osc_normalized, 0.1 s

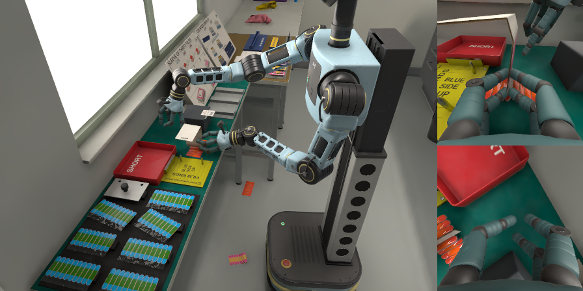R 679 -117 872, 32 17 -93, 72 -68 12, 12, tips 18 2 126, 19 30 131, -19 11 131, -19 -73 128. L 528 -34 839, 96 -11 -27, -11 -99 1, 0, tips 18 6 130, 19 -7 131, -19 -8 131, -19 4 130. Base. Camera 335 1083 1675, 9 -79 -60, -100 -8 -3

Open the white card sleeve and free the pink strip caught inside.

[0.000, 0.000, 0.000, 0.000, 0.000, 0.000, 0.79, 0.000, 0.000, 0.000, 0.000, 0.000, 0.000, 0.000, 0.000, 0.000, 0.000, 0.000, 0.000, 0.000, 0.000, 0.000, 0.000, 0.000, 0.000, 0.58, 0.000, 0.025, 0.002, 0.000, -0.009, -0.002, 0.000, 0.000, 0.000, 0.000, 0.000, 0.000, 0.000, 0.000, 0.000]
